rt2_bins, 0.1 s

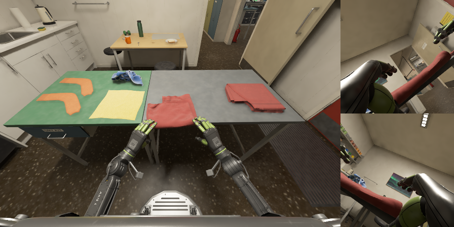R 435 -137 828, 78 48 -41, 35 21 91, 96, tips 18 -12 123, 21 106 124, 4 107 125, -13 107 122, -28 102 103. L 429 96 813, 77 -47 -44, -35 27 -90, 96, tips 15 12 123, 21 -106 124, 4 -107 125, -13 -107 122, -28 -105 102. Base. Head 0 48. Camera 98 -1 1328, 67 0 -74, 0 -100 0

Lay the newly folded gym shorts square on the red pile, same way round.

0 128 128 128 128 128 128 0 128 128 128 128 128 128 128 128 128 128 128 128 128 128 128 128 128 128 128 128 128 0 128 128 128 128 128 128 128 128 128 128 128 128 128 128 128 128 128 128 128 128
